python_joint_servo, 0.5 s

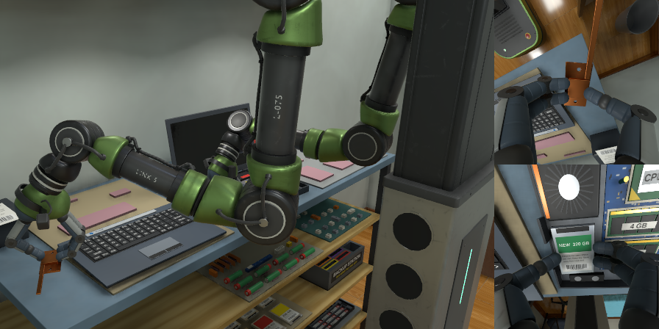R joints -14 4 90 42 -82 107, 473 -40 862, -4 6 -100, -7 -100 -6, 41, tips 0 -29 129, 12 29 131, -12 29 131. L joints 33 -4 116 -17 -76 -155, 403 472 963, 0 0 -100, 50 86 0, 19, tips 0 18 129, 12 -17 131, -12 -17 131. Torso joints 727. Base. Camera -360 776 1441, 63 -69 -36, -73 -68 2
right.servo_j([-0.239, 0.068, 1.563, 0.734, -1.435, 1.867])
right.gripper.move(0.041)
right.move_thumb(0.000, -0.029, 0.129)
right.move_index(0.012, 0.029, 0.131)
right.move_middle(-0.012, 0.029, 0.131)
left.servo_j([0.584, -0.073, 2.032, -0.299, -1.320, -2.703])
left.gripper.move(0.019)
left.move_thumb(0.000, 0.018, 0.129)
left.move_index(0.012, -0.017, 0.131)
left.move_middle(-0.012, -0.017, 0.131)
torso.move(0.727)
base.move(0.000, 0.000, 0.000)

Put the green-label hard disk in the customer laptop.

right.servo_j([-0.273, 0.058, 1.579, 0.669, -1.410, 1.884])
right.gripper.move(0.027)
right.move_thumb(0.000, -0.021, 0.125)
right.move_index(0.012, 0.023, 0.128)
right.move_middle(-0.012, 0.023, 0.128)
left.servo_j([0.584, -0.073, 2.033, -0.299, -1.321, -2.703])
left.gripper.move(0.004)
left.move_thumb(0.000, 0.011, 0.126)
left.move_index(0.012, -0.012, 0.128)
left.move_middle(-0.012, -0.010, 0.127)
